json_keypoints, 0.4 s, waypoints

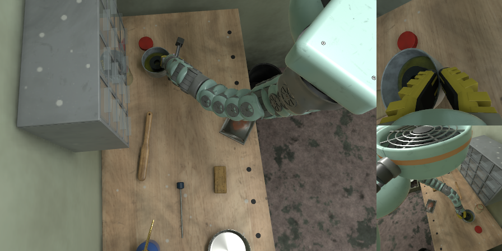R 199 -438 969, -34 -52 -78, -65 74 -21, 1. Camera 565 -49 1980, -20 -16 -97, -64 77 1
{"arm": {"points": [240.1, -375.2, 1063.1, 205.7, -445.4, 971.4, 192.3, -430.0, 967.1]}}

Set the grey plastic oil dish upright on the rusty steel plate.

{"arm": {"points": [277.8, -269.9, 1078.3, 214.3, -319.8, 989.1, 209.7, -301.0, 984.0]}}
